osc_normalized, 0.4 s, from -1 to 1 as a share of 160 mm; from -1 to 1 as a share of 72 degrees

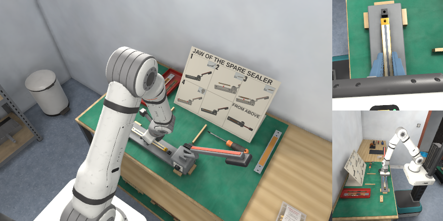R 463 133 51, 3 49 -87, 100 -5 0, 17. Base. Camera 31 -288 978, 51 36 -78, 55 -84 -3

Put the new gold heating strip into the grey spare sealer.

[0.000, 0.000, 0.000, 0.003, -0.001, -0.001, 0.42, 0.000, 0.000, 0.000]
